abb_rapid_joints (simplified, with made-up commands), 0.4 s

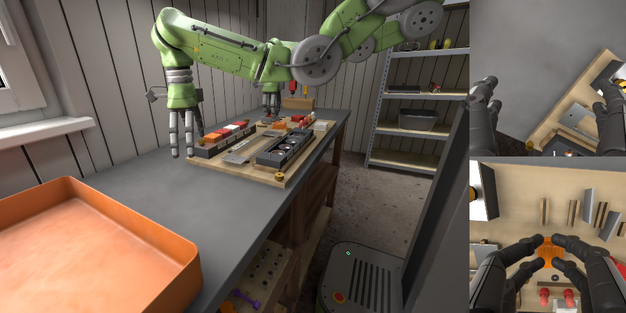R joints -13 2 54 43 137 123 -124, 543 -87 935, 0 0 -100, 8 -100 0, 8, tips 18 -12 146, 18 12 146, -18 12 147, -18 -12 147. L joints 26 34 -1 77 123 144 -141, 546 427 968, 0 0 -100, 53 -85 0, 126, tips 18 74 147, 18 -74 147, -18 -74 147, -18 74 147. Torso joints 818. Base. Camera 144 801 1152, 52 -75 -40, -83 -55 -6
T_ROB_R: MoveAbsJ [-13.3,2.1,54.4,42.9,137.3,123.3,-123.9], v10, fine, tool0;
T_ROB_R: g_MoveTo 8.4;
T_ROB_R: Set_thumb [18.3,-12.0,146.5];
T_ROB_R: Set_index [18.4,12.4,146.4];
T_ROB_R: Set_middle [-18.4,12.2,146.7];
T_ROB_R: Set_ring [-18.4,-12.2,146.6];
T_ROB_L: MoveAbsJ [26.2,34.4,-0.8,77.4,123.3,143.8,-141.1], v10, fine, tool0;
T_ROB_L: g_MoveTo 126.1;
T_ROB_L: Set_thumb [18.4,74.0,146.6];
T_ROB_L: Set_index [18.4,-74.1,146.5];
T_ROB_L: Set_middle [-18.4,-74.1,146.5];
T_ROB_L: Set_ring [-18.4,74.1,146.5];
Set_torso [817.7];
Set_base [0.0,0.0,0.0];

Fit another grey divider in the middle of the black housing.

T_ROB_R: MoveAbsJ [-5.6,16.1,44.8,34.1,141.0,116.6,-129.2], v300, fine, tool0;
T_ROB_R: g_MoveTo 8.2;
T_ROB_R: Set_thumb [18.3,-11.7,146.4];
T_ROB_R: Set_index [18.4,12.5,146.3];
T_ROB_R: Set_middle [-18.4,12.5,146.9];
T_ROB_R: Set_ring [-18.4,-11.8,146.6];
T_ROB_L: MoveAbsJ [26.3,34.3,-0.7,77.5,123.2,143.9,-141.3], v10, fine, tool0;
